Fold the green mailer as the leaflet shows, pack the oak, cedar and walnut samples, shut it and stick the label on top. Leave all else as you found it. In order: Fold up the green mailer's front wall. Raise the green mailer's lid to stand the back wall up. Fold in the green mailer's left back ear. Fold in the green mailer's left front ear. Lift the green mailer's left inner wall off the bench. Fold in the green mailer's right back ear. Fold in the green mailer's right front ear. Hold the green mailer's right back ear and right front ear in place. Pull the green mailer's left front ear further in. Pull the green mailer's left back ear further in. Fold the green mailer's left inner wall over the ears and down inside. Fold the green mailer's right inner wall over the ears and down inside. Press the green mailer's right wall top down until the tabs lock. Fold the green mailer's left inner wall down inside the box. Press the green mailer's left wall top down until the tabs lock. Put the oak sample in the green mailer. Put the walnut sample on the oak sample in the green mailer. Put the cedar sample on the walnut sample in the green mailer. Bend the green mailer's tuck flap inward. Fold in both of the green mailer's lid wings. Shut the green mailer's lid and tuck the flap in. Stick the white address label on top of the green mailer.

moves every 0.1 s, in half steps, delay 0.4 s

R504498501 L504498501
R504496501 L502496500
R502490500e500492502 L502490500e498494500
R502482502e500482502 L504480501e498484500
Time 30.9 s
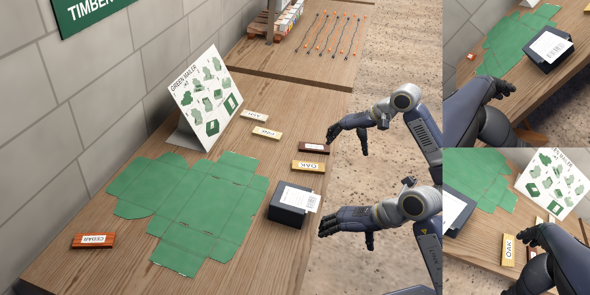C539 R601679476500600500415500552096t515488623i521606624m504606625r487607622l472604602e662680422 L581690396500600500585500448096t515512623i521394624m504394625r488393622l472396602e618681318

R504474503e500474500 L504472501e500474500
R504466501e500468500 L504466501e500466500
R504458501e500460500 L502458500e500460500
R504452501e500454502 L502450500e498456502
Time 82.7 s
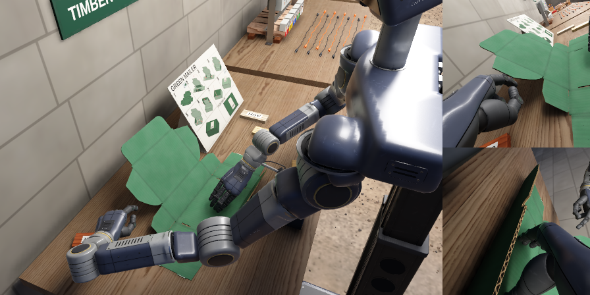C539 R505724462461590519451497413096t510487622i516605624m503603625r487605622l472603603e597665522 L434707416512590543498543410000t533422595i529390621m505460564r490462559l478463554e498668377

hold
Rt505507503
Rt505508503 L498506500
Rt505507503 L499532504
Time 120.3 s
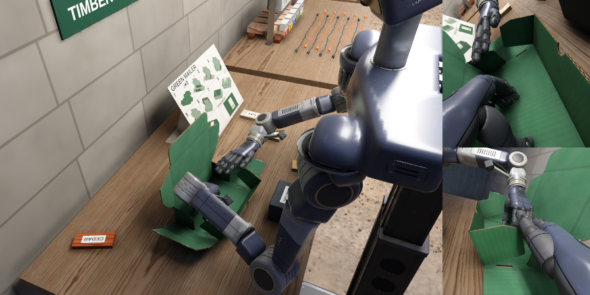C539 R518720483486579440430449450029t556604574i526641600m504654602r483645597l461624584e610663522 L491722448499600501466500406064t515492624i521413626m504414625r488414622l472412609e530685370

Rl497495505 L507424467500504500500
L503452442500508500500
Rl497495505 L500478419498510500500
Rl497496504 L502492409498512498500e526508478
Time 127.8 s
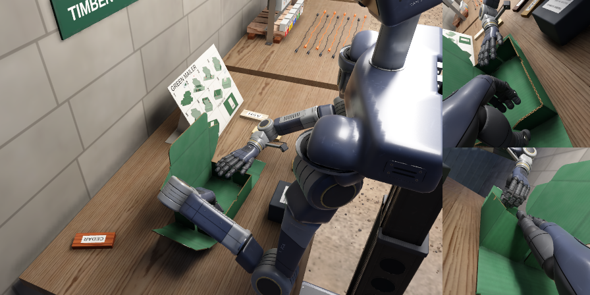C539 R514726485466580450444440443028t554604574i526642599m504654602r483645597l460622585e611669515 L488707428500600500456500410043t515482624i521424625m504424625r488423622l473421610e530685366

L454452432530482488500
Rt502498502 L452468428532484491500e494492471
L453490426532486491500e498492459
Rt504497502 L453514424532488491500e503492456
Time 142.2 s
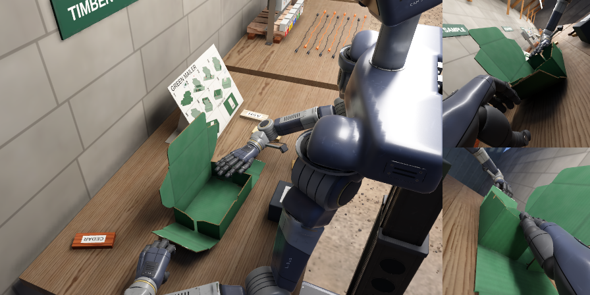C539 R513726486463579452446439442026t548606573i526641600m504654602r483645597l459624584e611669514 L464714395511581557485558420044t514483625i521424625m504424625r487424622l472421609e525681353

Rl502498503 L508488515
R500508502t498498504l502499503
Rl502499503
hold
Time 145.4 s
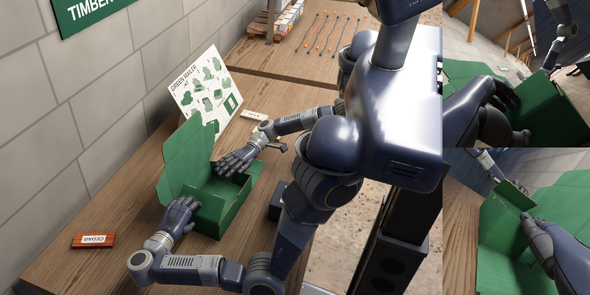C539 R514726485463579451445439443026t547606574i526641600m504654602r483645597l460623585e612669514 L480705429533563570472577443045t515483625i521421626m505426624r487424622l472421609e524683363

L508508513463500519500
L508508513463500517500t500498500
Rt503498502 L506510511463500517500
Rt504498502 L507518509465500517500t500497499
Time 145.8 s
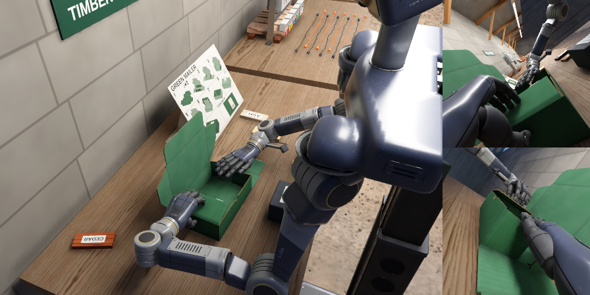C539 R514726485463579451445439443026t547606574i526641600m504654602r483645597l460622586e612670514 L482707433526580554465560428045t515484625i521422626m504424625r487424622l472421609e527684362

L505528509467500515500m500500501
L505534507472500512500t500496499
Rt504497502 L503534505480500509500t500497500i500502500m500501500r500503500l500503500
Rt503498502 L502526502489500506500t501493500i500504499m500503499r500505500l500506500
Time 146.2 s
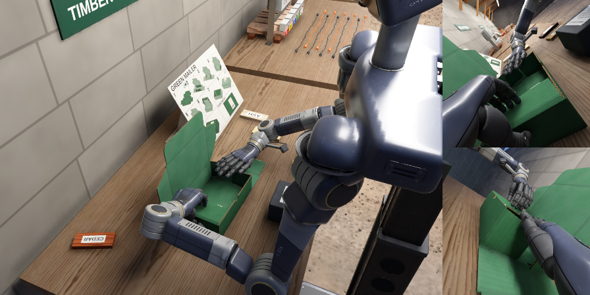C539 R514726485463579451445439442026t548606574i526641600m504654602r483645597l460622585e612670514 L483709435514594531459534415047t515485625i521423626m504423625r487424622l472421609e526684362

Rl499498503 Lt501491499i500505499
Rt503498502 Lr500501500
Rt503498502l499497503 Lt501492499i500501500r500501500
Rt504497502l499495505 Lt500494500
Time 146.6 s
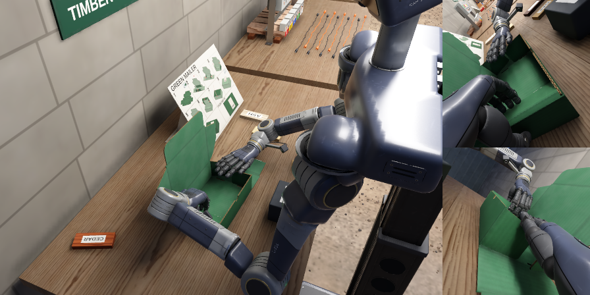C539 R514726485464579451445439443026t549606574i526641600m504654602r483645597l460622585e612670514 L483715435505599511457512411048t515485624i521423626m504422626r487424622l472422609e525683363

Rt506496502 L502504498t501491499i500502500
Rt507496502l498498502 L501508496498500500500t501484498i500506499m500503499r500502499
Rt506497502 L499514494496500499500t501483497
L499518496496500501500t502483497i499508499m500504499r500503499l500502500
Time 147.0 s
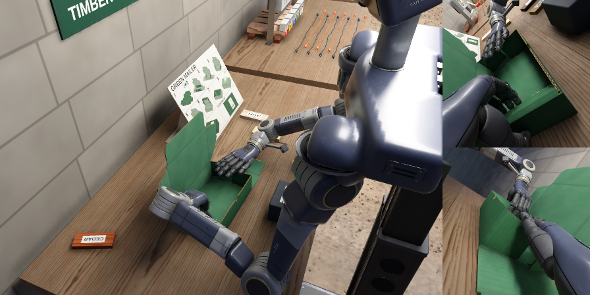C539 R514726485463579451445439443026t548606574i526641600m504654602r483645597l460624584e612670514 L483716435504599509457510410044t515484624i521426625m504424625r487427622l472427609e525683363

L501520496496500501500t502484497i499508499m500504500l500503500
Rt503498502 L502518498496500501500t501484497i499508499m500504500
Rt502499501l499498503 L504516501t501483497i500506499m500504500l500503500
L504514503t501483496i500506499m500504499r500501500l500503500
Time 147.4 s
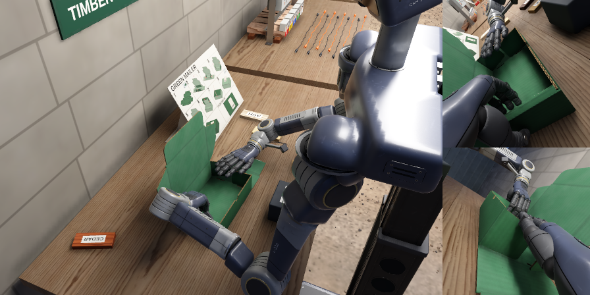C539 R514725485463579451445439443027t549605574i526641600m504654602r483645597l460622586e612670514 L482717435504600508457509410039t515481624i521428625m504426625r487428621l472427609e525683363

Rt502499501l500498502 L506512503500500500500t501485497i500503500
Rl500497503 L505508505t501491498i500500501m500500501r500500501
R502512500 Lt501496500i500497501m500498501
Rl499496503 Lt500501500i500497500m500497501
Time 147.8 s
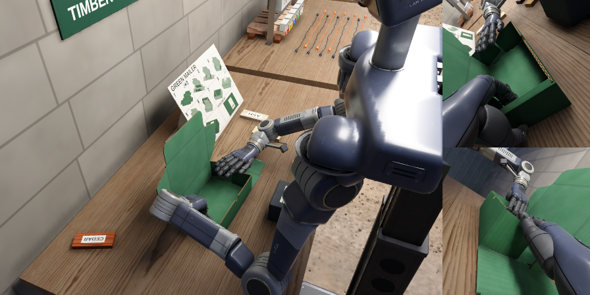C539 R514726485464579451445439443027t549605574i526642600m504654602r483645597l459624584e612669514 L482720433502600505457505410026t515474623i520436624m504431624r487431621l472430609e525684363

Rt502498502 Lt500502500i500497500
Rl499496504 Lt500502500m500498500r500501500
Rl500497503 L502500500t500494499i500503500m500501500
Rt502498503 L502496500t501483496i500509498m500504499r500503499
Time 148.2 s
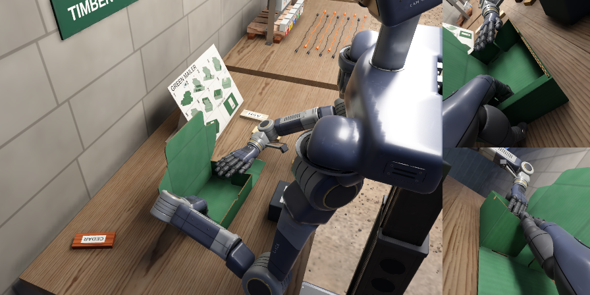C539 R514726485464579451445439443026t549606574i526642600m504654602r483645597l460623584e612670514 L482722433502600505457505410021t515471623i520436625m504433624r487431621l472432609e526684363

Rl500497503 L502494500t503472491i500514496m500507498r500504499
L502494500
Rl499498503 L500496498t503476491i500512497m500506499r500502500l500504500
Lt502484494i500510497m500505499r500502500l500505500
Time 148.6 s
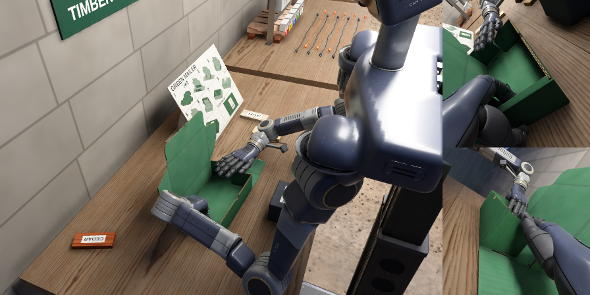C539 R514726485464579451445439443026t548606573i526642599m504654602r483645597l460622586e612670514 L482722434502600505457505410029t515475623i521432625m504430625r487431622l472432609e526684363

Ri500502497l500498503 L500498498i499511497m500505500l500505500
Rl500498503 L501498496t501484494i499513496m501505499r500502500l500504500
Rl500499502 L499498494t502483493i499514495m501505499r500502500l500503500
Lt502482493i500515495m500506498l501502500
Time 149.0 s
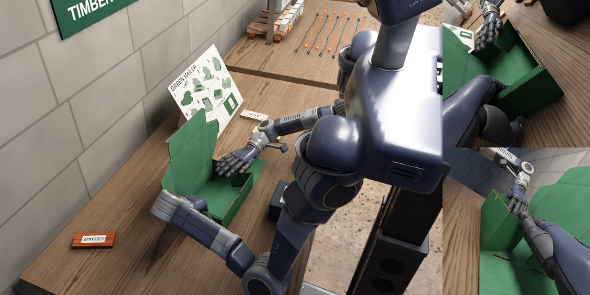C539 R514726485464579451445439443027t550606574i526642599m504654602r483645597l460621586e612670514 L482721433502600505457505410007t515461620i521441623m504437623r487435621l472433609e526684363

Rt501498503l499499501 L497498493i499516494m500507498r501502500
Rl499497503 L497500493t502481492l501502500
Li499517493m501508497r500502500
L495502493
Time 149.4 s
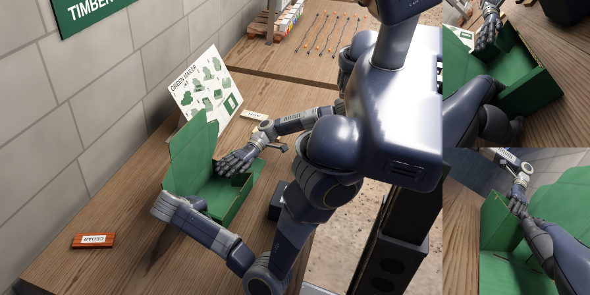C539 R514726485464579451445439443026t550606574i526641600m504654602r483645597l460623585e612670514 L482721433502600505457505410004t515460621i521441624m504440624r487437621l472438609e526684363

Rl499497503
Rl498498502 Lm500509496r500503499l500503499
hold
hold
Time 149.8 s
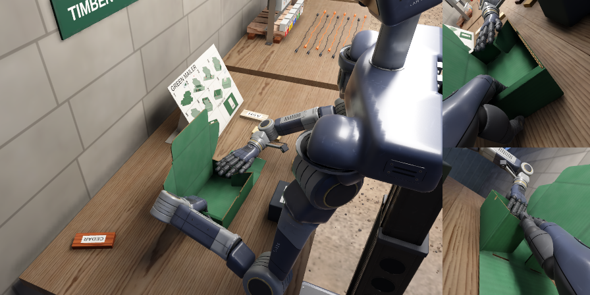C539 R514725485463579451445439442027t549606575i526641600m504654602r483645597l461624585e612670514 L482721433502600505457506410004t515460622i520441625m504440624r488439621l472438610e526684363

Rl497498501
R500502498t502498501l497498501 L497502493
R500484498l497498501e504486515 L497504493t501482493i498516494
R506460503t502499501l498498500e513476522 L497504495
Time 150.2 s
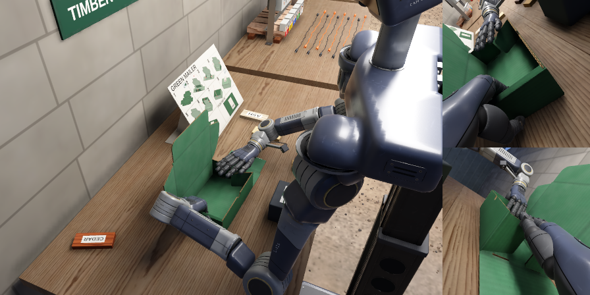C539 R514725485463579451446439442027t549606575i526641600m504654602r483645597l461623586e612670514 L482721433502600505457506410004t516460622i522442625m505441624r487439621l472439609e526684363

R512436512t504500500l499500498e525468524
R520426527502500498500t505500499l501503497e530460527 L502500498i500514495m500507497l501501500
R524424542507500497500e529452533
R523430558511500496500t502500499e523446536
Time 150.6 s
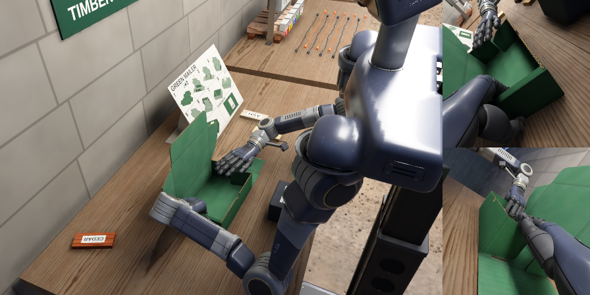C539 R514723485464580452445440442028t550604576i526641600m504654602r483645597l459620589e613669515 L481722432502600505457505410004t515461622i520443625m504442624r487440621l472440609e526684363

R519442572515500492500t502500499l500502497e514442539
R518450578518500491500l500502497e508440538
R518452578520500491500l500502498e505440535
R513462561515500494500e500454526
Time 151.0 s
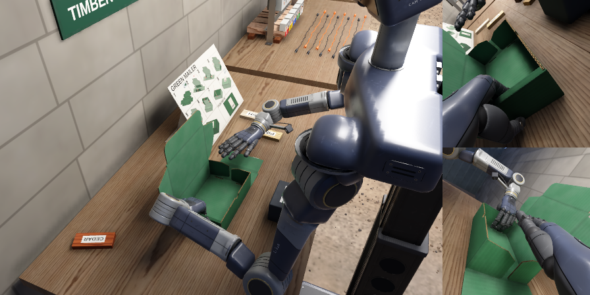C539 R518707493466582455443443440028t555604575i526641600m504654602r483645597l460622587e619660521 L481722432502600505457505410004t515462623i521443625m504442624r488441620l473441609e526684363

R508482528507500497500l500502497
Rt499500500l500501498
Rl500499500 Lt501481492i499513495m501507496l499500500
hold
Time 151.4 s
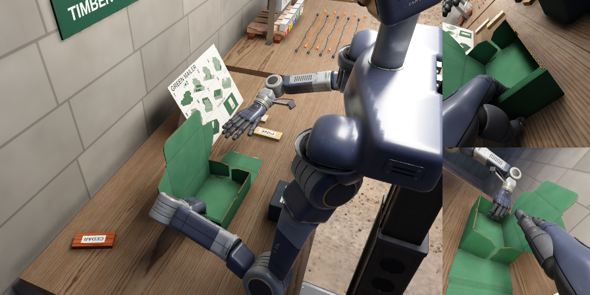C539 R522697510471590467440456433029t557604574i526641600m504654602r483645597l460623586e622647528 L481722432502600505457505410004t515462623i521443625m504442624r488441620l473441609e526684363

R500498498
Ri500499500 Lm500507496l501501500
Rt510493504i498495505m500492507r500498502
Rt522468521i494485513m499459523r500480516l500494506
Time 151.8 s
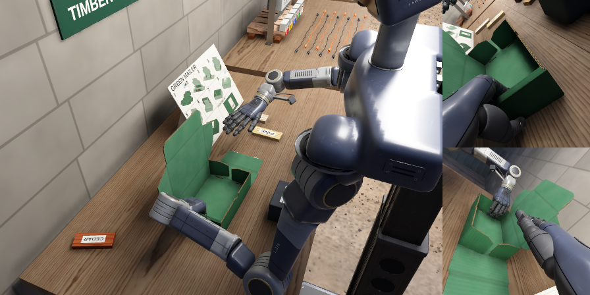C539 R523696512472590468440457433028t556604574i526641600m504654602r483645597l460623584e622644530 L481722432502600505457505410004t515462623i520443625m504442624r488441620l472441609e526684363

Rt514438538i491476517m500411510r504428519l506458520
Rt480415545i492474515m502405472r507402485l516424502
Rt442414530i495482509m502436454r506424455l518428469
Rm502478465r504467451l505460459
Rt471472499l506491472
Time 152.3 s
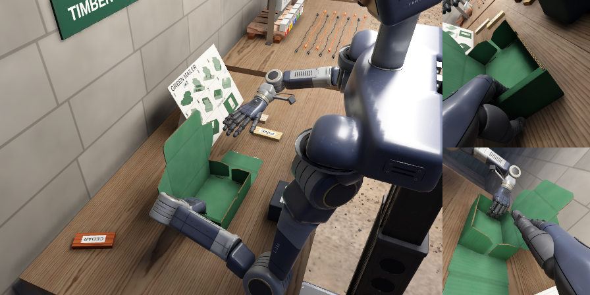C539 R522696512472590468440457433026t567595580i523633608m504640613r483640602l460621586e622644530 L481722432502600505457505410004t515462623i520443625m504443624r488441620l473441609e526684363

Rt493489497m500499494l504500493 Lt501482493i500512495m500508496l499501500
R500500498502498498500t494503500i500496502m500500495r500500498l502500496
R502504500509490493500t494513501i500488502
R501510504518482491500t495515498i500489502
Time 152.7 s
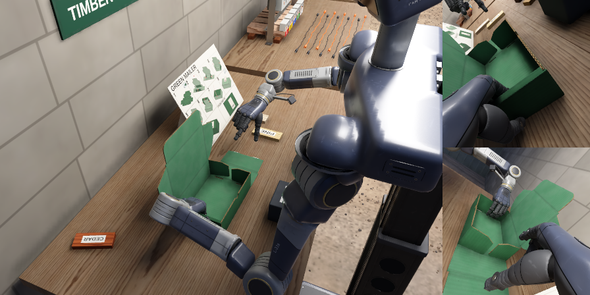C539 R522696512472590468440457433062t528498626i515607623m506544582r490541574l475539570e622644530 L481722432502600505457505410004t515462623i520443625m504443624r488441620l473441609e526684363

R501512504520480487500t498512494i500490500
R501514504521480485500t500510488
R503524507520478487500t501511485
R505534509520480489500t500505491i500494489e457478520
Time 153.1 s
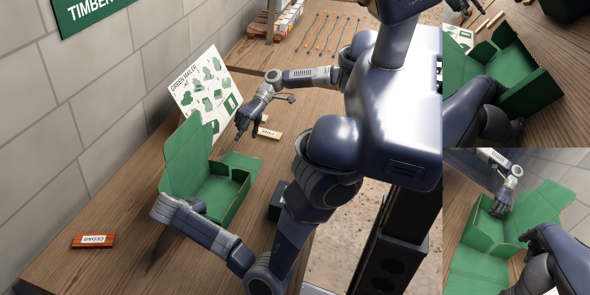C539 R523696513475592469441460430062t517495624i515600625m506544575r490540566l479539560e621643531 L481722432502600505457505410004t515462623i520444625m504443623r488441620l472442609e526684363

R505542507514486490500t500506493i500490483
R505546507507492495500t500503497i501490484 Lt501482493i500511495m501508495l500502500
R507546507t500502499i500499500
R507544507502500500500t500507498i500495501m500500498r500500498l500500498
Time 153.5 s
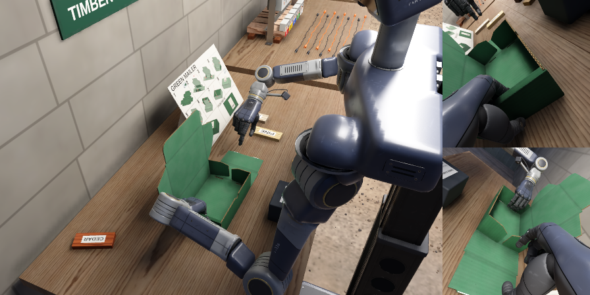C539 R523700515488597481450477416040t516512613i515590626m506544574r490540566l479539560e612637537 L481722432502600505457505410004t515462623i520444625m504443623r488441620l472442609e526684363

R505542507t500502499i500500499m501500500r500500499l501500500e489518494
R503538505t501505499i501494495m500500498r500500498l500500499e488514496
R502522502t500507498i501493495m500500497r500500497l500500498
R502508498t500508499i501492497l501500497
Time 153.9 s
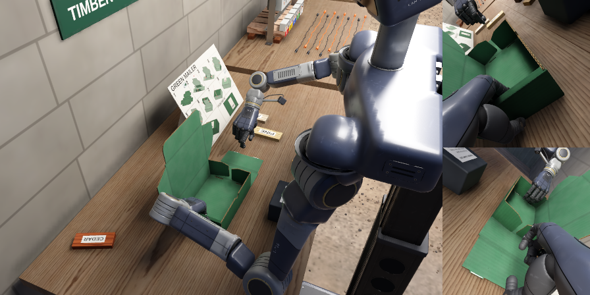C539 R525710517493599486456485412029t516517607i516579611m506544574r490540566l479539560e607638537 L481722432502600505457505410004t515462623i521444625m504443623r488441620l472442610e526684363

Rt500494501i500503499m500500502r500500502l500500502
Rr500500502l500500502
Rr500500502
Rr500500501l500500501 Lt501483493i499510496l501502499
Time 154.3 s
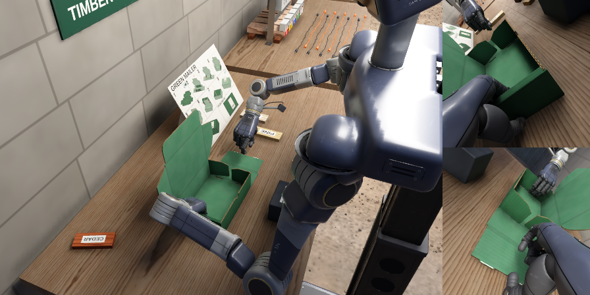C539 R525718518493599487456485412022t516522606i516575609m506544573r490540565l479539559e606642536 L481722432502600505457505410004t515462623i521444624m504443623r488441620l472442610e526684363

R502496498
R504496499
R504496499
hold
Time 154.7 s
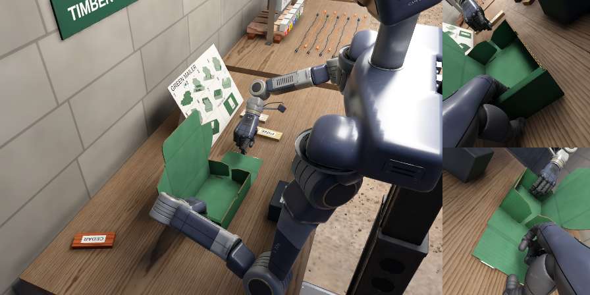C539 R525718518493599487456485412025t516519607i516575608m506544574r490540565l479539559e606642536 L481722432502600505457505410004t515462623i521444624m504443623r488441620l472442610e526684363

hold
R495514495500498500500
R489528494500496500500
R487534494
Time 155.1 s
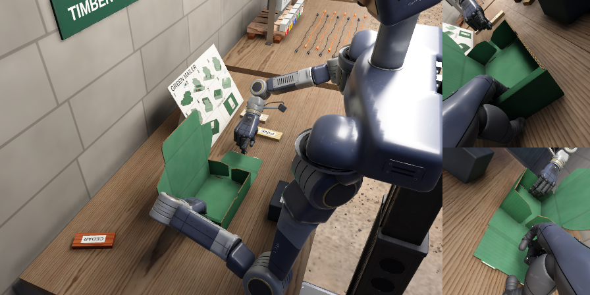C539 R526718519493599487456485412027t516517607i516576608m506544574r490540566l478539560e606642536 L481722432502600505457505410004t515462623i521443624m504443623r488441620l472443609e526684363

R488532496500498500500
R492528497
R499522496
R497510491
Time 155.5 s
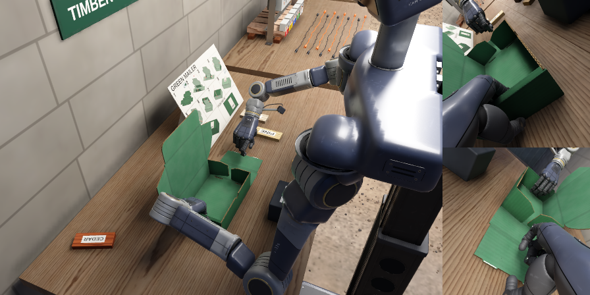C539 R525721518494599487457485411027t516517607i516576608m506544574r490540566l478539560e604644536 L481722432502600505457505410004t515462623i521443624m504443623r488441620l472443609e526684363

R496506485e492500501 Lm500509495
R495502481
R495498483498502500500
R496490489496506501500
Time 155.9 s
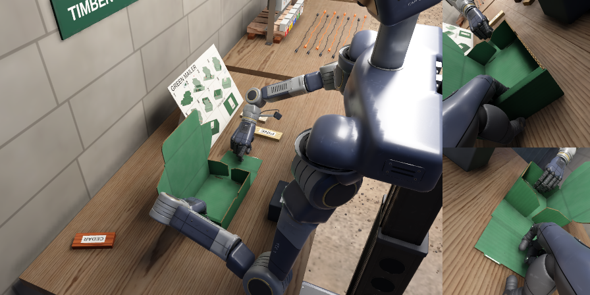C539 R523727518494599486458485411027t517517607i516576608m506544574r490540566l478539560e601647534 L481722432502600505457505410004t515462623i521443624m504443623r488441620l472443609e526684363

R499482494493506503500
R499476494489508506500t499501499
R497474493484508510500
R497472491476510514500t499502499
